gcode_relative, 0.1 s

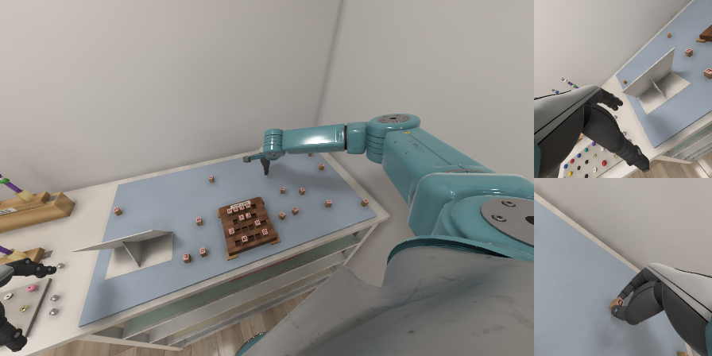R 576 -356 54, 0 0 -100, 88 -47 0, 4, tips 15 33 124, 15 61 125, 7 44 67. L 428 256 160, 0 0 -100, -98 20 0, 96, tips 15 12 123, 21 -106 124, 4 -106 125. Base. Head -35 45. Camera 126 -47 552, 58 -41 -71, -57 -82 0

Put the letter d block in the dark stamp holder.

T1 G91 G1 X-12.2 Y14.1 Z7.2 A0.0 B0.0 C1.5 S0.0
